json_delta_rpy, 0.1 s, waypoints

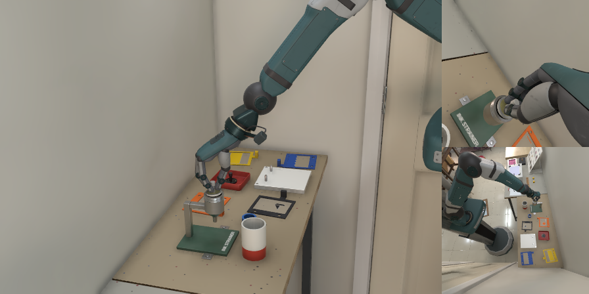R 571 362 159, 0 0 -100, 83 56 0, 0, tips 15 40 124, 24 55 125, 6 53 125. Camera -66 1324 743, 50 -78 -39, -85 -52 -4

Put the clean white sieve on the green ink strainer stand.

{"arm": {"position": {"x": 0.0, "y": 0.2, "z": -2.2}, "thumb": {"thumb_x": 0.1, "thumb_y": 4.9, "thumb_z": -1.2}, "index": {"index_x": -0.7, "index_y": -2.6, "index_z": -0.9}, "middle": {"middle_x": -0.1, "middle_y": -1.5, "middle_z": -0.8}}}
